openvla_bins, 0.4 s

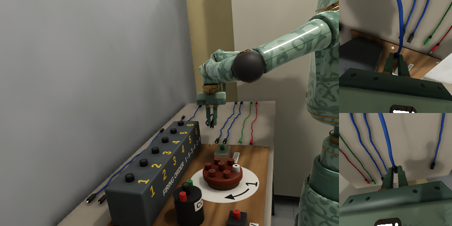R 302 -113 1484, 19 87 46, -94 2 33, 13. L 173 38 1058, 5 99 12, 95 -2 -30, 13. Base. Camera 1266, -14 -95 -29

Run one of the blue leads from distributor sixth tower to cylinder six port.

111 125 59 77 130 147 0 135 120 89 182 123 110 0 128 128 128
